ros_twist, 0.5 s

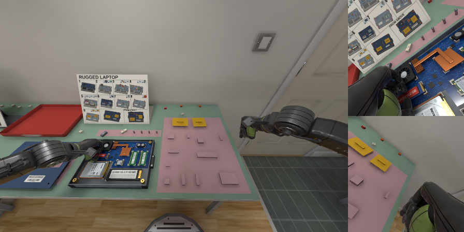R 430 -303 909, -1 0 -100, 100 -1 -1, 0, tips 21 44 80, 17 46 124, 6 43 75, -10 41 66, -23 39 59. L 389 360 807, -1 0 -100, -100 -2 1, 6, tips 18 -32 106, 19 -61 108, 6 -45 65, -10 -43 57, -22 -42 52. Base. Head 0 42. Camera 104 0 1321, 74 0 -67, 0 -100 0

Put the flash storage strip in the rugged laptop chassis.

right_twist: {linear: {x: 0.000, y: 0.000, z: 0.000}, angular: {x: 0.00, y: 0.00, z: 0.00}}
right_gripper: {position: 0.000}
right_thumb: {thumb_x: 0.000, thumb_y: 0.000, thumb_z: 0.000}
right_index: {index_x: 0.000, index_y: 0.000, index_z: 0.000}
right_middle: {middle_x: 0.000, middle_y: 0.000, middle_z: 0.000}
right_ring: {ring_x: 0.000, ring_y: 0.000, ring_z: 0.000}
right_little: {little_x: 0.000, little_y: 0.000, little_z: 0.000}
left_twist: {linear: {x: -0.002, y: -0.002, z: -0.011}, angular: {x: 0.00, y: 0.00, z: 0.00}}
left_gripper: {position: 0.000}
left_thumb: {thumb_x: 0.000, thumb_y: 0.000, thumb_z: 0.000}
left_index: {index_x: 0.000, index_y: 0.000, index_z: 0.000}
left_middle: {middle_x: 0.000, middle_y: 0.000, middle_z: 0.000}
left_ring: {ring_x: 0.000, ring_y: 0.000, ring_z: 0.000}
left_little: {little_x: 0.000, little_y: 0.000, little_z: 0.000}
cmd_vel: {linear: {x: 0.000, y: 0.000}, angular: {z: 0.000}}
head: {pan: 0.00, tilt: 0.00}
